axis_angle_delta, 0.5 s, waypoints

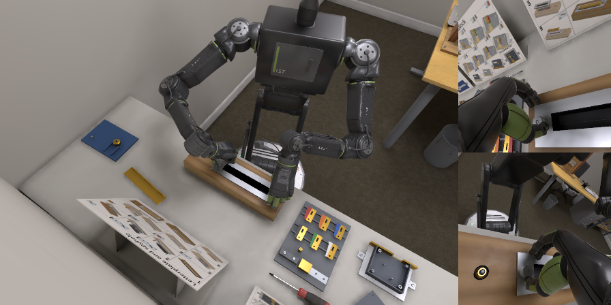R 414 -188 89, 0 -1 -100, -70 71 -1, 37, tips 12 20 124, 24 72 125, 6 72 125, -10 40 66, -21 39 60. L 515 21 88, 0 0 -100, -100 0 0, 36, tips 19 -20 124, 24 -72 125, 6 -72 125, -10 -40 66, -21 -39 59. Base. Camera 984 -46 1007, -55 -11 -83, -24 97 3

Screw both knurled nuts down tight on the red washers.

right position: -0.1 -2.0 -0.1; rotation: 0.07 0.99 -0.12 0.5; gripper: 3.5; thumb: 0.3 0.2 0.0; index: 0.0 -0.1 0.0; middle: 0.0 0.0 0.0; ring: 0.0 0.0 0.0; little: 0.0 0.0 0.0
left position: -1.5 1.5 -0.1; rotation: 0.90 -0.40 -0.20 0.9; gripper: 3.5; thumb: -0.4 -0.2 0.0; index: 0.0 0.0 0.0; middle: 0.0 0.1 0.0; ring: 0.0 0.0 0.0; little: 0.0 0.0 0.0
base: 0.0 0.0 0.0
